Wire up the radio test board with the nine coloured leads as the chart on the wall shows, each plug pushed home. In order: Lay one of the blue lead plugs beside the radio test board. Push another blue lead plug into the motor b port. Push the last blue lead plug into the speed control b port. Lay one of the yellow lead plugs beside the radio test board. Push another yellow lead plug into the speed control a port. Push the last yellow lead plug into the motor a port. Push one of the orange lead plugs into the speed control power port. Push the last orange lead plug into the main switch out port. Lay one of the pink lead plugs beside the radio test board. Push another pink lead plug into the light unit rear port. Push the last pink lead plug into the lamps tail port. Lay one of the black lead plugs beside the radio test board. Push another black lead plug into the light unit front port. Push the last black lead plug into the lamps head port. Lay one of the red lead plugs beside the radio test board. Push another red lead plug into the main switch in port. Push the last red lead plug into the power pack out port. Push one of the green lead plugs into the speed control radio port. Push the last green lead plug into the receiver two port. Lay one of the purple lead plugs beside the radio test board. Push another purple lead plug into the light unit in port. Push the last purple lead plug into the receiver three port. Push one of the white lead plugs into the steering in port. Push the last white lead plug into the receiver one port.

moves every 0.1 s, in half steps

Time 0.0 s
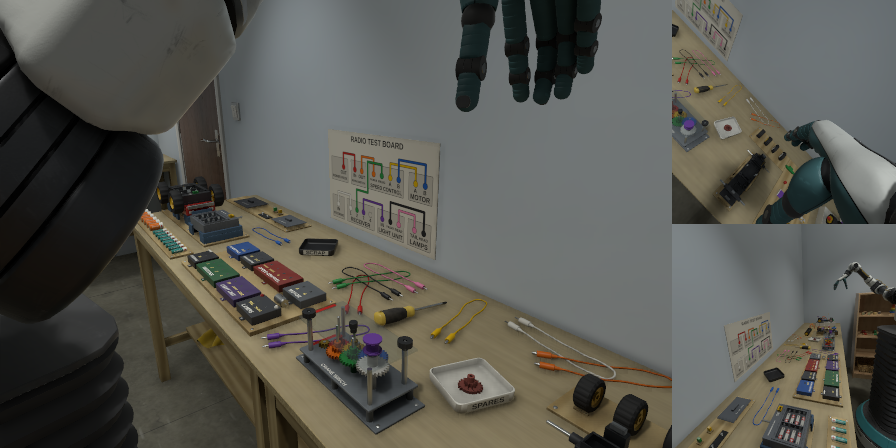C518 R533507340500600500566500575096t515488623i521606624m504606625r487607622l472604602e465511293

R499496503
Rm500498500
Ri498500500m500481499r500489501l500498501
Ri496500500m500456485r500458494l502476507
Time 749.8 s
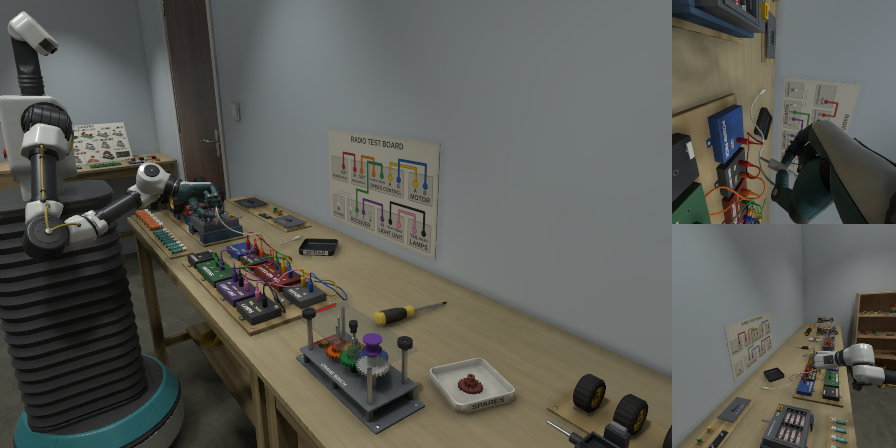C518 R407601568567559454560493579000t518536607i518556609m506545562r490544556l478542551e312595516

R455568462503508496500
R466572472t502524483i505477482
R478564482498500501500t502520487i505481486m500501499r500500499l500501499
R484552485t501516490i503484489m500501498r500501498
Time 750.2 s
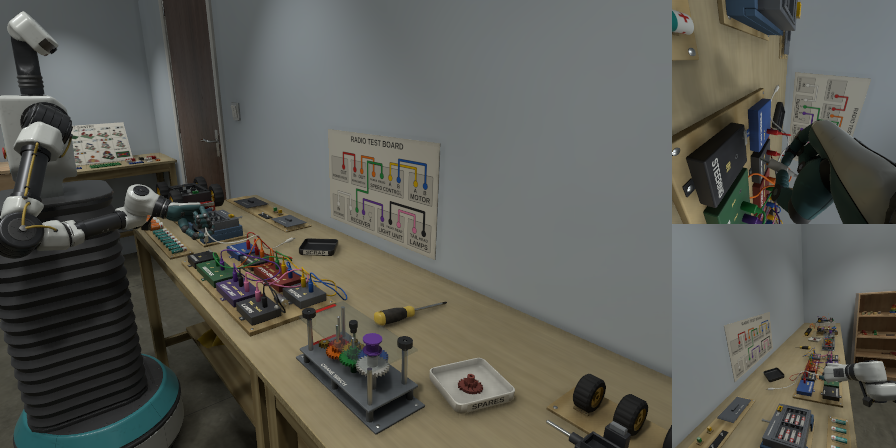C518 R400614562566558453562493578000t518536607i518556609m506546562r490544555l478542550e301590508

R492530493498498501500t501513493i503487492m500500499r500500499
hold
Rm500500501l501499501
hold
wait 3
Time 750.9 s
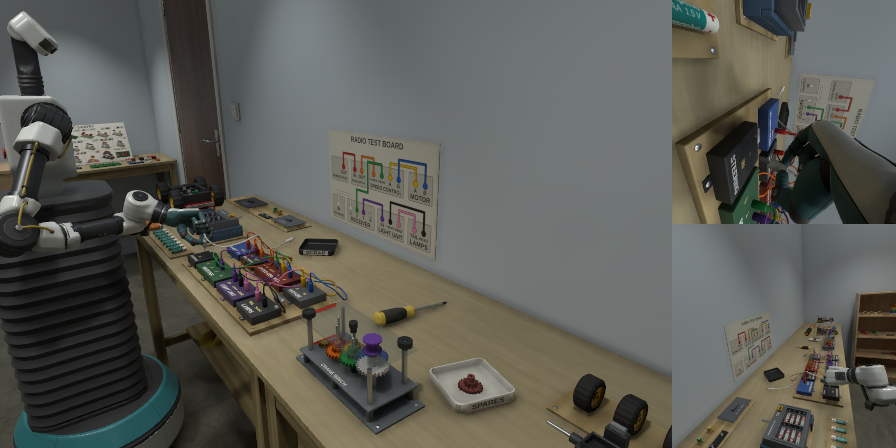C518 R400617561566559454561493579000t518535607i518556609m506546562r490544555l478542550e299589508

R503498505
hold
R503498505
hold
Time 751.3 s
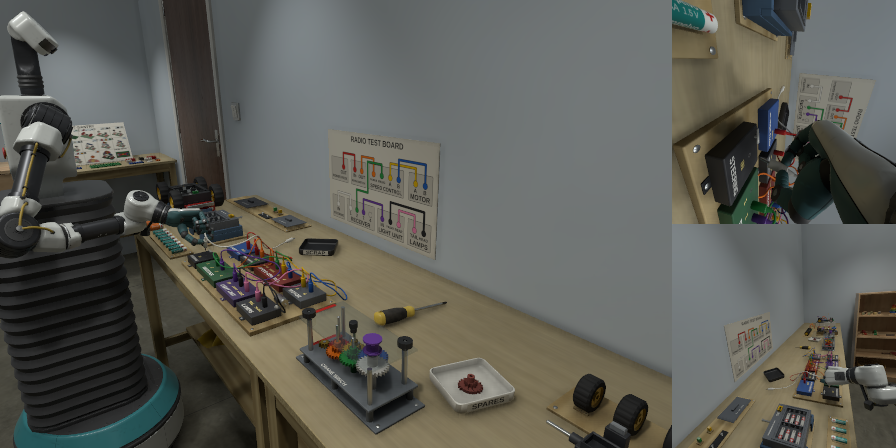C518 R400617561566559454561493579000t518535607i518556609m506546562r490544555l478542550e299590508

hold
hold
R502510504499500498500
R506522504
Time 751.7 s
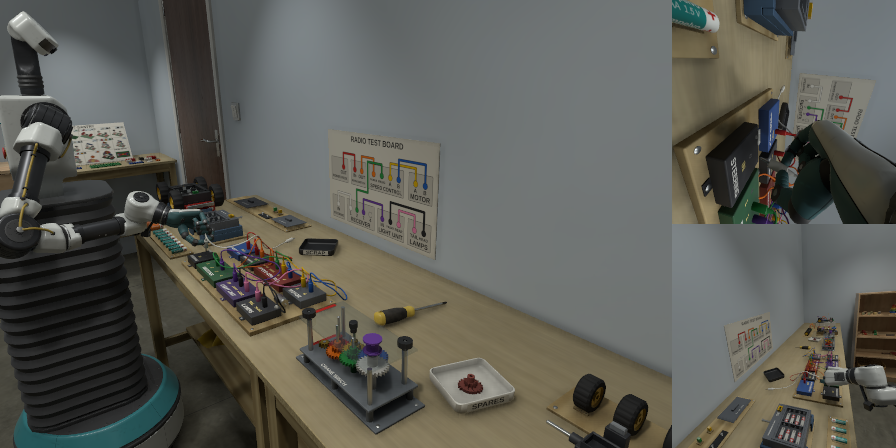C518 R401618561567558453561493579000t518535607i518556609m506546562r490544555l478542550e298590509

R506522504499500498500
R502512504
R500504504
hold
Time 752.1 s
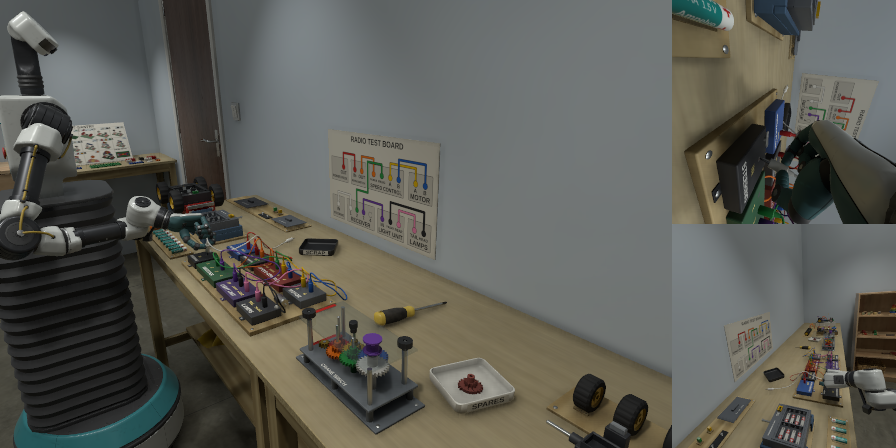C518 R401621562567557453561492579001t518535607i518556609m506546562r490544555l478542550e296593512

Rt501515490i503485490m500499501r500500501
Rt502518488i504483488
Rt502520487i504481486
R500498500t503523484i505478483
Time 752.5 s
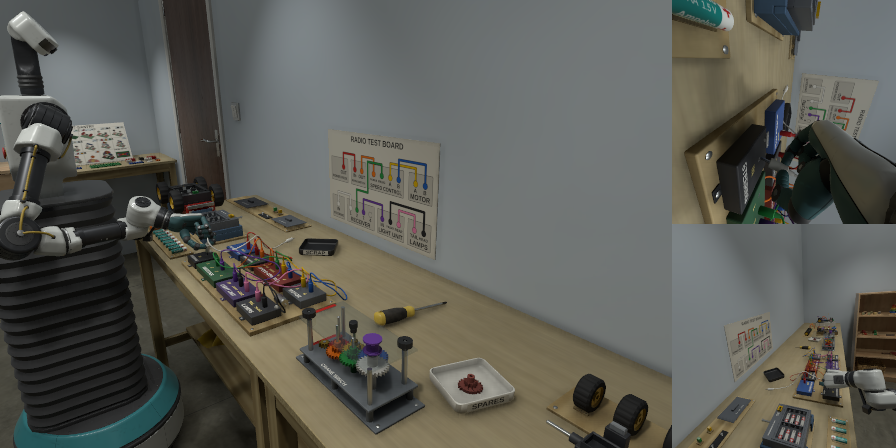C518 R401621562567558453561492579000t518536607i519556609m506545563r490543556l478542551e296593512

R501498497t503525482i506476481
R503498496t503524483i505478482r500500499
Rt502520487i504481486m500501499l500501499
Rt501516490i503485489m500501498r500501498
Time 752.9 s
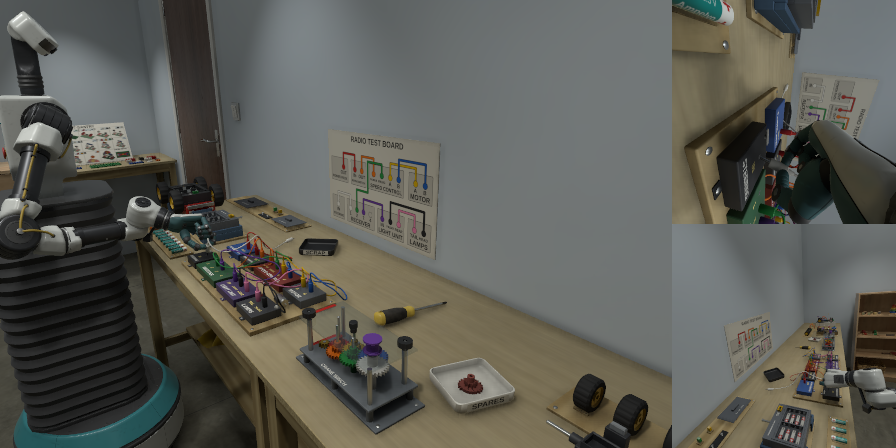C518 R402621561567558453561492579000t518536607i519556609m506545562r490543555l478542550e297591510

R497500504t501512493i503487492m500501499
R495500504r499500500
R493500503m500500501r500499501
R493500503t502515491i504485490l501499501
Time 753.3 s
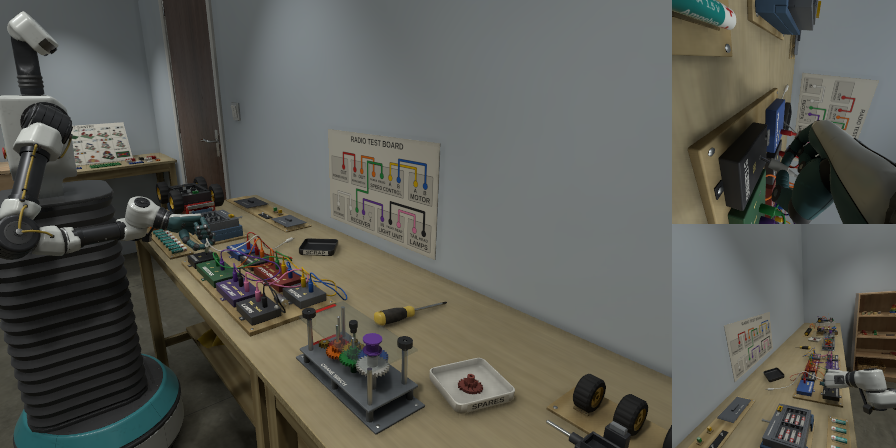C518 R400621561567558453561493579000t518536607i518556609m506546562r490543555l478543550e296592511

R491500504t502518489i504483488m500499501
R492498506t501514492i503487491
R493496508t501513493i503488492
R494496510t501515491i503485490
